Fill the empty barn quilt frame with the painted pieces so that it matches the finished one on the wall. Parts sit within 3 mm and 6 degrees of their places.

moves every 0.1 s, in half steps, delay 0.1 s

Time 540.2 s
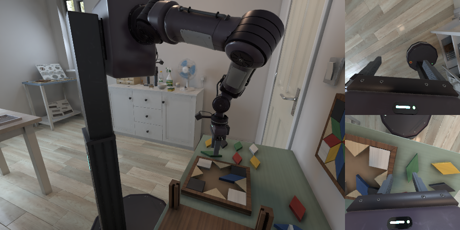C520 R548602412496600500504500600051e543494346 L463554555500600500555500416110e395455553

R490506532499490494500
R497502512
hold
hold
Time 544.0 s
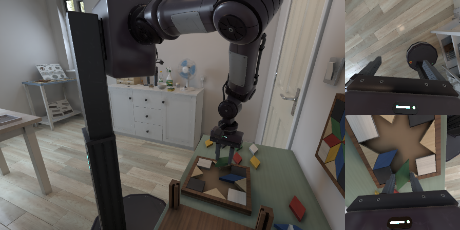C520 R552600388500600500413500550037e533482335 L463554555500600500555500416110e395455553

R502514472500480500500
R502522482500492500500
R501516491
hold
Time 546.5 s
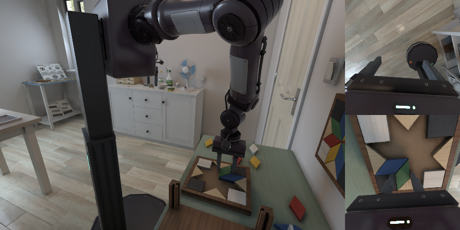C520 R553606383500600500407500537042e533483335 L463554555500600500555500416110e395455553

hold
R499488502500502500500
R502472504500504500500
R515468520500508500509
R535478545500516500500
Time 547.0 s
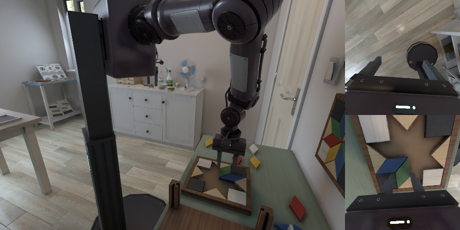C520 R553603384500600500408500538042e532481334 L463554555500600500555500416110e395455553

R550490562500520500500
R557498570500522500500
R553502567500524500500e546538550
R550506562500522500500e545532555
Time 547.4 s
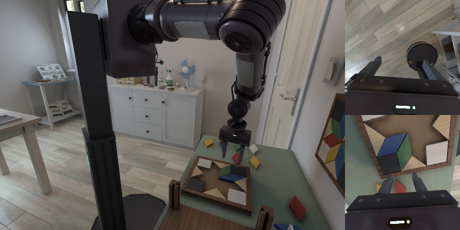C520 R563601396500600500414500551051e539488340 L463554555500600500555500416110e395455553

R542506552498518499500
R529506539498514499500
R519504525501508498500
hold
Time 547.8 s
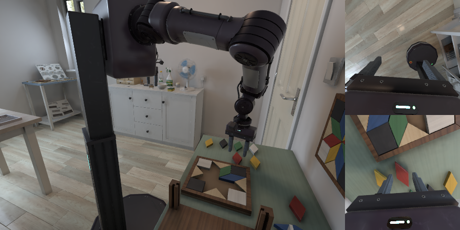C520 R573602408500600500422500563051e547494350 L463554555500600500555500416110e395456553

R500500500
hold
hold
R498516499
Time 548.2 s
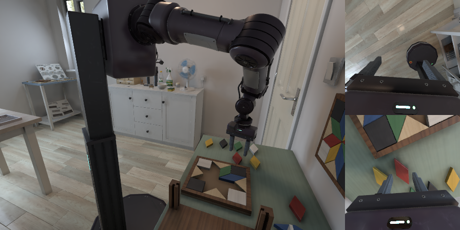C520 R574603409500600500423500564051e547495351 L463554555500600500555500416110e395456553

R501530498
R501530498
R500524500
R498514499
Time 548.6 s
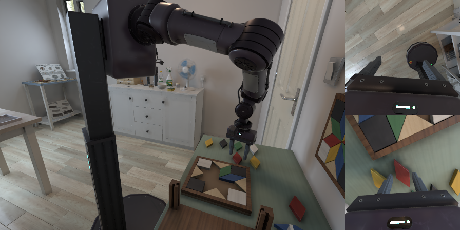C520 R574608409500600500423500564051e548497353 L463554555500600500555500416110e395456553

R498504499
hold
R498500499500500500482
hold
hold
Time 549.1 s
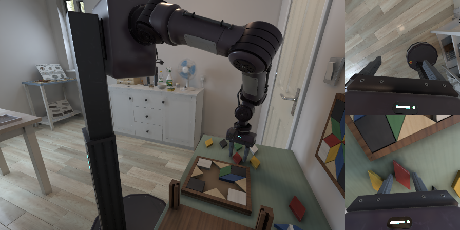C520 R574610409500600500423500564051e548498354 L463554555500600500555500416110e395456553

R498498499
hold
hold
R498494499
R498476499498500499495
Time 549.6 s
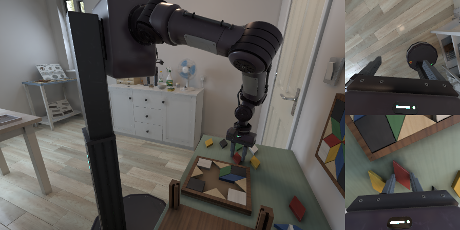C520 R574610409500600500423500564037e548498354 L463554555500600500555500416110e395456553

R495458497498498499500
R480450484500492500500
R458454469502484501500
R438472456500480500500
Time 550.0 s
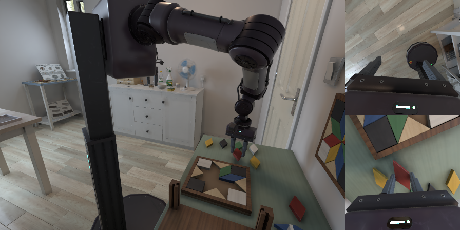C520 R572602408500600500421501561037e546494350 L463554555500600500555500416110e395456553

R425494447500480500500
R421504442499480502500
R423504443499480502500
R427504448502480501500
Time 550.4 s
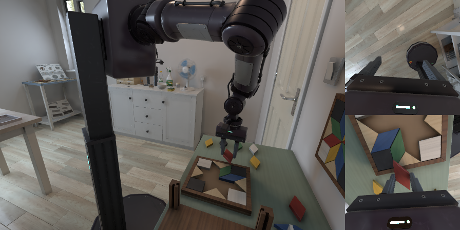C520 R557599397500600499413501549037e538487339 L463554555500600500555500416110e395456553

R435506454502484501500
R458514469500490500500
R480522487
R493516496
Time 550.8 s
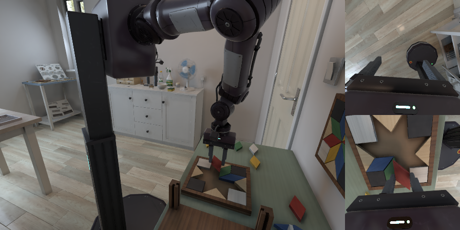C520 R544601387500600500407500538037e532481333 L463554555500600500555500416110e395455553

hold
R499500497
hold
hold
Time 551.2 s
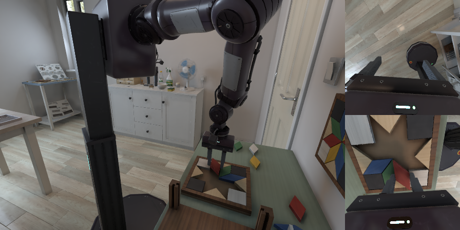C520 R544604387500600500407500538037e532482334 L463554555500600500555500416110e395455553

R498500499
R499504497
R499506497
R498508499
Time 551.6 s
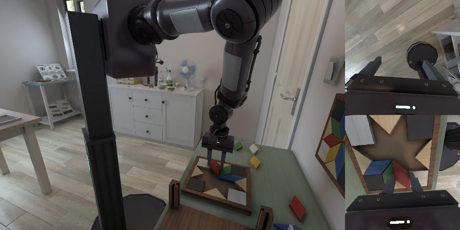C520 R544604387500600500407500538037e532482334 L463554555500600500555500416110e395455553

R500506500501500498500
R499504502
R498504499
R498506499
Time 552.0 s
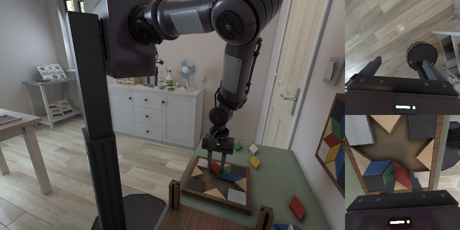C520 R544606387501600500407500538037e533483334 L463554555500600500555500416110e395455553

hold
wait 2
R498498499500500500510
R498498499500500500505
hold
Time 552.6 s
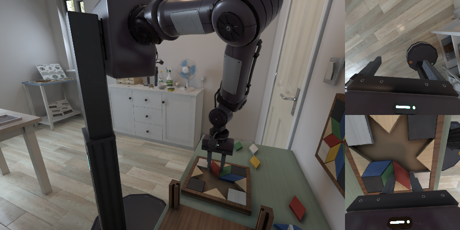C520 R544606387500600500407500538037e533483334 L463554555500600500555500416110e395455553

hold
hold
hold
hold
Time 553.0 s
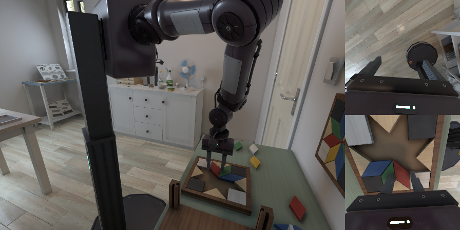C520 R544606387500600500407500538042e533483334 L463554555500600500555500416110e395455553

hold
R502490501
R509470504500502500500
R532466510500508500509
R561478520500514500500
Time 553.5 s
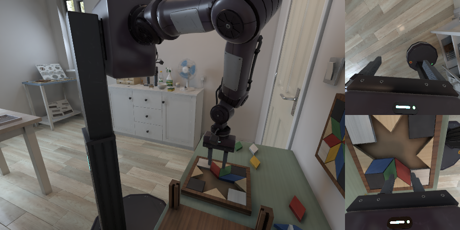C520 R546602387500600500408500539042e532482334 L463554555500600500555500416110e395455553

R583492527502518501500
R592498531502520501500
R594500532500520500500
R592500531498520499500e544526546
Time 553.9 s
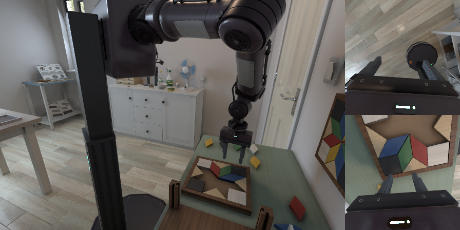C520 R564601394500600501414499551051e537486338 L463554555500600500555500416110e395455553

R591502530500518500500e543526551
R589502529500518500500
R571506524500516500500
R555506518498512499500
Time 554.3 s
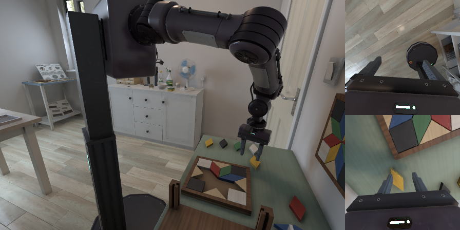C520 R585602400499600501423499563051e546492348 L463554555500600500555500416110e395456553

R534506511498508499500
R514500505
hold
hold
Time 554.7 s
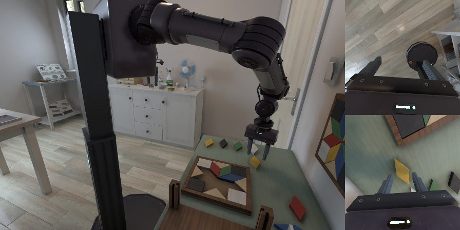C520 R591603403499600500426500567051e549495354 L464554555500600500555500416110e395456553

hold
R498516499
R498530499501500498500
R497532501
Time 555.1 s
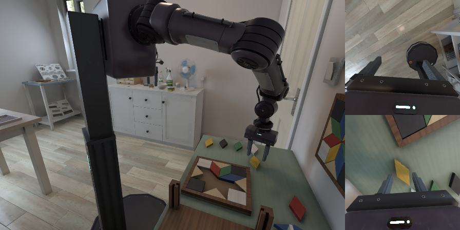C520 R591605402500600500426500567051e549496355 L463554555500600500555500416110e395456553

R498526499
R498514499
R497504498
hold
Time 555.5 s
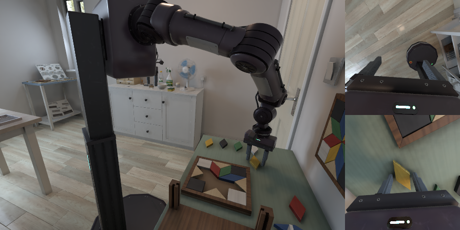C520 R591610402500600500426500567051e550498356 L463554555500600500555500416110e395456553

R498500499500498500482
hold
R497498501500500500500
hold
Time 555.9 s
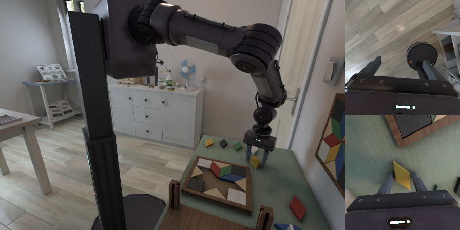C520 R591610402500600500425500566046e550498356 L463554555500600500555500416110e395456553

R498498499
hold
R498496499
R498478499500502500495
R498458499500506500500
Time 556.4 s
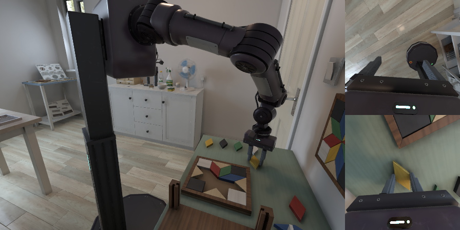C520 R591609402500600500425500567037e550498356 L463554555500600500555500416110e395456553

R495454497500518500500
R489460498500530500500
R478472493500536500500
R468482490500538500500
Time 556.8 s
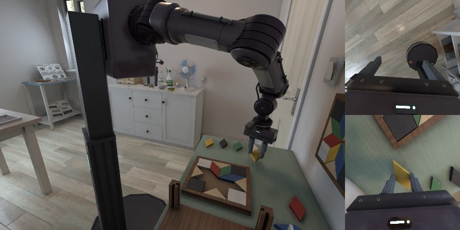C520 R589600402500600500437500578037e548495352 L463554555500600500555500416110e395456553

R461492486500538500500
R461498486500536500500
R461500486500536500500
R461500486500536500500
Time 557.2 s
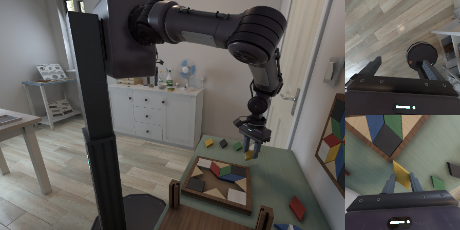C520 R581599399501600500462500593037e545492347 L463554555500600500555500416110e395456553

R461500486500536500500
R460500488502536501500
R458500486502538501500
R461500486500538500500
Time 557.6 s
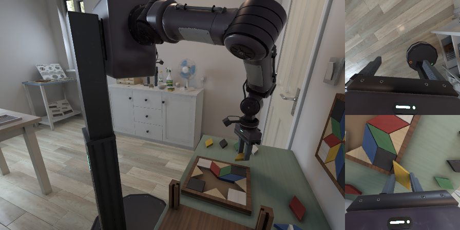C520 R573599396500600500489500599037e541490343 L463554555500600500555500416110e395456553

R461500486500536500500
R461500486500536500500
R460500488500536500500
R460500488500536500500
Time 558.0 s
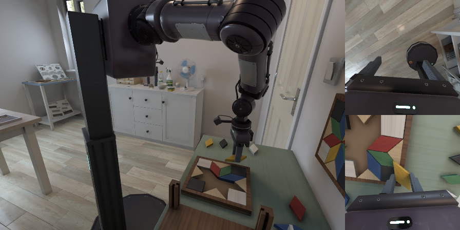C520 R565599393501600500518500598037e538487339 L463554555500600500555500416110e395456553

R461500486500538500500
R461498486500538500500
R461498486500536500500
R460500488500536500500
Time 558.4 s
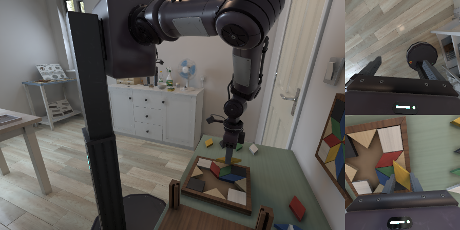C520 R556599391501600500545500589037e535484336 L463554555500600500555500416110e395456553

R460500485500536500500
R461500486500536500500
R461500486500538500500
R460500488500538500500
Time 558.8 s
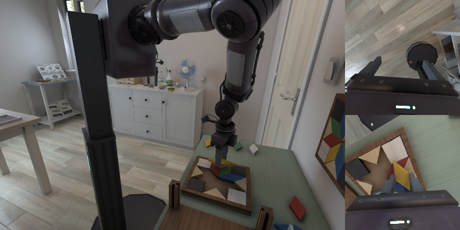C520 R548600388500600499568500573037e532481334 L463554555500600500555500416110e395456553

R461500486502536501500
R461500486502536501500
R463502487500534500500
R466506489500532500500
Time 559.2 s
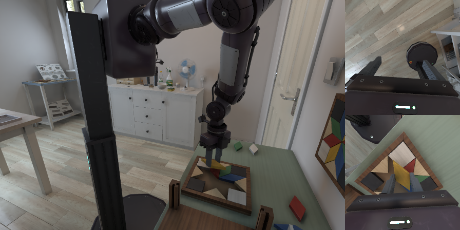C520 R540600385500600500586500551037e530478332 L463554555500600500555500416110e395456553

R474514492500520500500
R483520493500508500500
R491514496
R497506498
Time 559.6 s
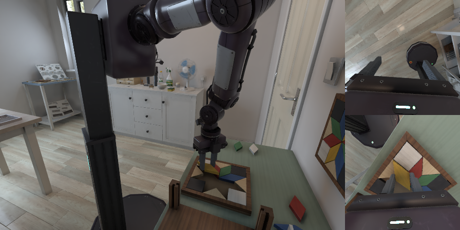C520 R535603383500600500592500539037e529478332 L463554555500600500555500416110e395455553

hold
hold
R498500499
R498502496
R498506496
